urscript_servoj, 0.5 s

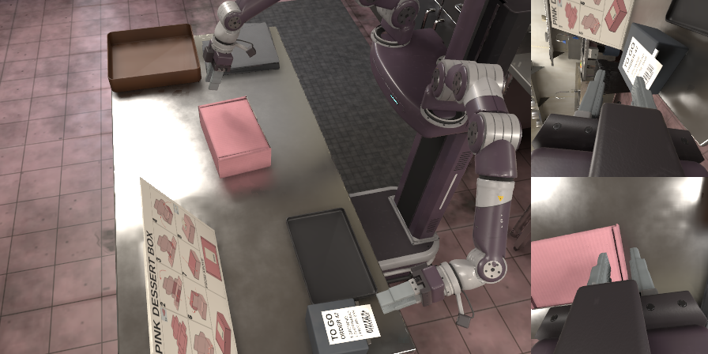R joints -6 56 0 59 -1 47 2, 670 -122 163, 31 2 -95, 9 -100 1, 30. L joints 72 55 24 58 -91 -64 -40, 426 671 140, 94 0 -34, -34 -7 -94, 40. Torso joints 761. Base. Camera 790 1062 1086, -16 -63 -76, -97 23 1
servoj([-0.1104, 0.9707, -0.0052, 1.0307, -0.0185, 0.8261, 0.0320]) # right
rq_move(173) # right
servoj([1.2593, 0.9610, 0.4192, 1.0076, -1.5895, -1.1094, -0.6920]) # left
rq_move(146) # left
set_torso([0.761])
set_base([0.000, 0.000, 0.0000])

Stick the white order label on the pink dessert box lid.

servoj([-0.1104, 0.9741, -0.0063, 1.0265, -0.0194, 0.8276, 0.0327]) # right
servoj([1.3721, 1.0131, 0.4172, 0.9646, -1.6990, -1.2136, -0.7947]) # left
set_base([0.000, 0.000, -0.0001])
